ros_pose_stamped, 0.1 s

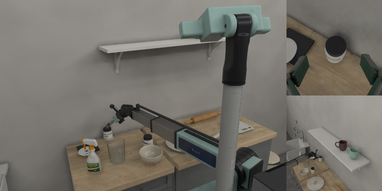R 1001 269 157, 65 37 -66, 54 -84 6, 96. Camera -485 629 890, 87 -37 -33, -41 -91 -5
pose: {position: {x: 1.0007, y: 0.2686, z: 0.1567}, orientation: {x: -0.869, y: -0.271, z: -0.404, w: 0.089}}
gripper: {position: 0.0960}

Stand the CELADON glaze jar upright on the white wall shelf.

pose: {position: {x: 1.0145, y: 0.2752, z: 0.1507}, orientation: {x: -0.882, y: -0.210, z: -0.413, w: 0.091}}
